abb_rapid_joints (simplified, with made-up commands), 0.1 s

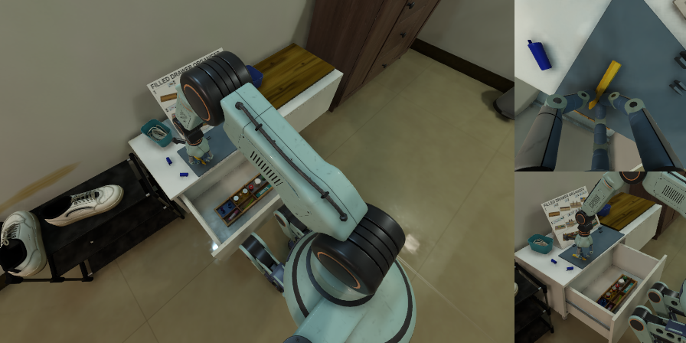R joints -3 50 82 0 30 86, 583 31 277, 7 1 -100, 11 -99 -1, 7, tips 0 -16 146, 4 5 145, -10 6 144. Torso joints 2. Base. Camera 72 167 1048, 34 -32 -89, -68 -73 0
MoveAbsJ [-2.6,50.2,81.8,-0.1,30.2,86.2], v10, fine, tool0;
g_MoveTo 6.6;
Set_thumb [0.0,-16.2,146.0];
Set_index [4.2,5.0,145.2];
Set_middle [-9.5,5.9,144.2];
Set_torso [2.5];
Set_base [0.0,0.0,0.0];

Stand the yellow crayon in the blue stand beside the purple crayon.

MoveAbsJ [-2.8,46.9,88.2,-0.6,27.2,89.9], v300, fine, tool0;
g_MoveTo 0.0;
Set_thumb [0.0,-11.7,144.4];
Set_index [0.6,0.2,143.0];
Set_middle [-8.0,4.6,143.6];
Set_base [-0.1,0.1,0.0];
